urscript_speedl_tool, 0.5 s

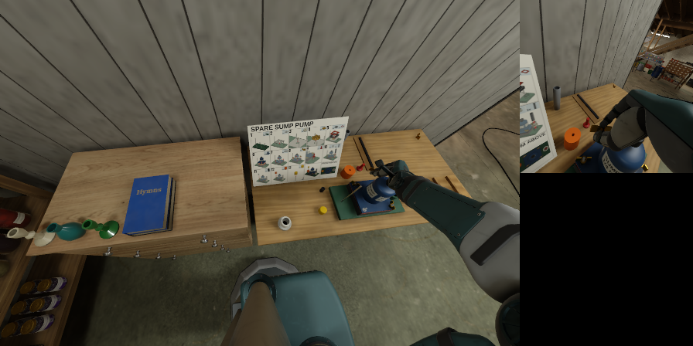R 438 572 312, -16 91 39, 86 -6 51, 3, tips 17 34 124, 16 58 125, 6 45 63. Base. Head 83 62. Camera 1635, 0 88 47, 100 0 0

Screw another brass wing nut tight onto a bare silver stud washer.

speedl(in_tool([-0.139, -0.088, -0.047, -0.05, -0.02, 0.16]), a=5)
rq_move(255)
set_thumb([-0.002, -0.009, 0.004])
set_index([-0.002, 0.009, 0.004])
set_middle([0.000, 0.000, 0.000])
set_base([0.000, 0.000, 0.000])
set_head([0.00, 0.00])
